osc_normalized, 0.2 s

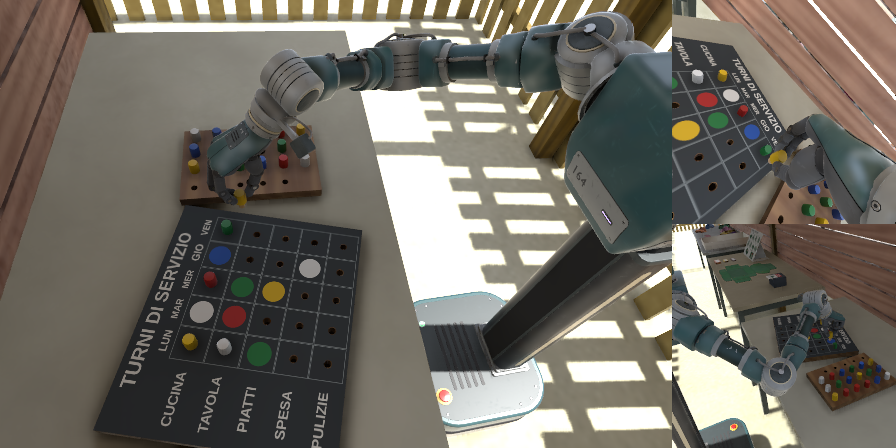R 616 -165 122, 0 1 -100, 98 20 0, 12, tips 16 32 124, 24 61 125, 6 59 125, -10 43 56, -22 42 51. Base. Camera 574 315 715, -16 -55 -82, -98 18 7

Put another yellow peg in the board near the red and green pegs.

[-0.011, 0.249, -0.074, 0.001, 0.002, 0.071, 1.00, 0.000, 0.000, 0.000, 0.000, 0.000, 0.000, 0.000, 0.000, 0.000, 0.000, 0.000, 0.000, 0.000, 0.000, 0.000, 0.000, 0.000, 0.000]
